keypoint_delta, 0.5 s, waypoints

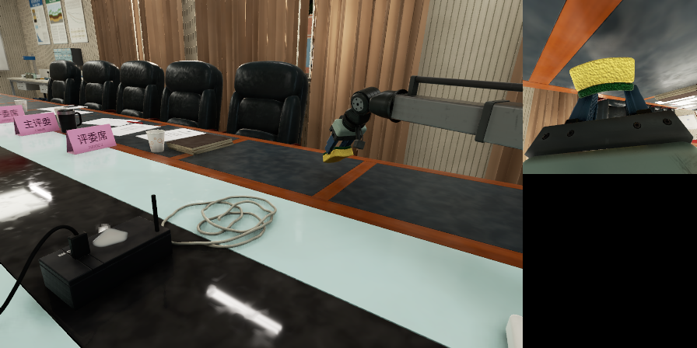R 253 264 1020, -19 78 59, -95 0 -31, 43. Camera 359, 0 33 94, 100 -1 0

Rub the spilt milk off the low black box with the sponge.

R465488446485501498497501493
